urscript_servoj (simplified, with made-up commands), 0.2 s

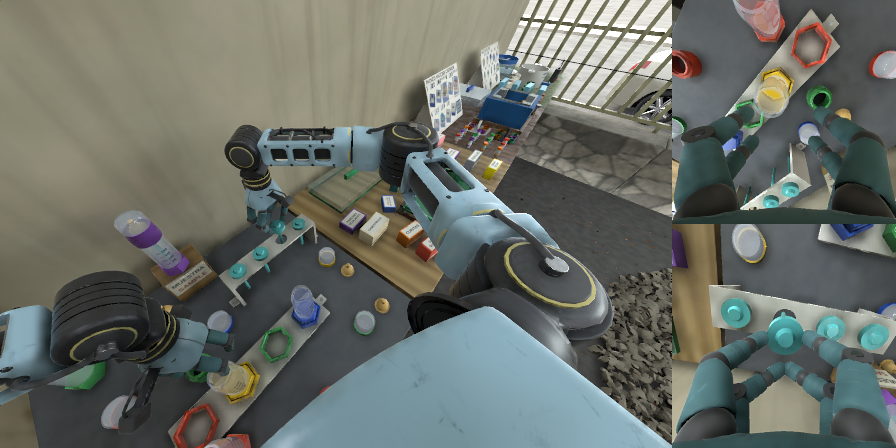R joints 87 36 -90 84 87 -88 -63, 538 -170 172, 1 0 -100, -35 94 -1, 32, tips 19 -22 131, 19 26 131, -19 7 126, -19 -5 125. L joints 98 38 -102 131 -89 80 144, 321 79 176, -1 -1 -100, 61 79 -1, 61, tips 19 38 131, 19 -39 131, -19 -37 131, -19 37 131. Torso joints 712. Base. Camera 114 -51 629, 51 -41 -76, -63 -78 0
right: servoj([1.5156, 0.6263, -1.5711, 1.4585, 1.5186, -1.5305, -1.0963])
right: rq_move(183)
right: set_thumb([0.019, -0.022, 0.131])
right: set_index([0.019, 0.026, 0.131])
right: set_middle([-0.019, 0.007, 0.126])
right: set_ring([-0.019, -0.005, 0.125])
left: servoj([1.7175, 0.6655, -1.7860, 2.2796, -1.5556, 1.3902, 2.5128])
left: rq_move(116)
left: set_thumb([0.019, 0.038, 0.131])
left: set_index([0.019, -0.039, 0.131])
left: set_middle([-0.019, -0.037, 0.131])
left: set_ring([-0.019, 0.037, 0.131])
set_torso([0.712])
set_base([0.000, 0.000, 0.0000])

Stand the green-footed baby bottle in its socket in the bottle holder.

right: servoj([1.6200, 0.6138, -1.5026, 1.4815, 1.5934, -1.6716, -1.0615])
right: rq_move(216)
right: set_thumb([0.019, -0.005, 0.125])
right: set_index([0.019, -0.003, 0.120])
right: set_middle([-0.019, -0.002, 0.122])
right: set_ring([-0.019, 0.004, 0.121])
left: servoj([1.7436, 0.8634, -1.7870, 2.2355, -1.5293, 1.4345, 2.1480])
left: rq_move(117)
left: set_middle([-0.019, -0.038, 0.131])
left: set_ring([-0.019, 0.039, 0.131])
